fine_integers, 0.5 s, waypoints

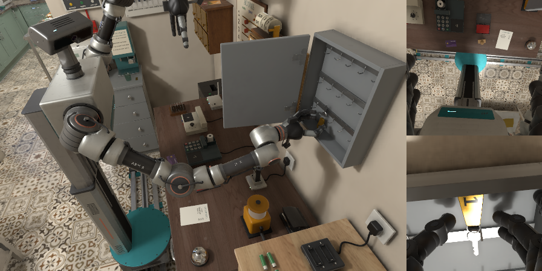R 917 -335 1251, 100 7 0, -7 100 0, 43, tips 0 -31 145, 23 74 147, 0 29 147, -23 36 146. L 484 -8 1542, 0 0 -100, 0 -100 0, 126, tips 0 76 145, 23 -74 147, 0 -74 147, -23 -74 147. Base. Camera 366 -976 1861, 12 75 -65, 97 -23 -8
91685,-33472,125117,-532,15692,549,4295,0,-3118,14480,2303,7391,14657,0,2947,14673,-2303,3602,14645,48417,-842,154202,31409,8,1,12610,0,7573,14487,2303,-7402,14657,0,-7403,14656,-2303,-7403,14656,0,0,0

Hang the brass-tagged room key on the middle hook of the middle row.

92885,-33417,125080,-539,15698,538,4292,0,-3135,14477,2303,7474,14643,0,2896,14695,-2303,3588,14639,48410,-849,154199,31404,-3,-8,12610,0,7573,14487,2303,-7402,14656,0,-7403,14656,-2303,-7403,14656,0,5,-3
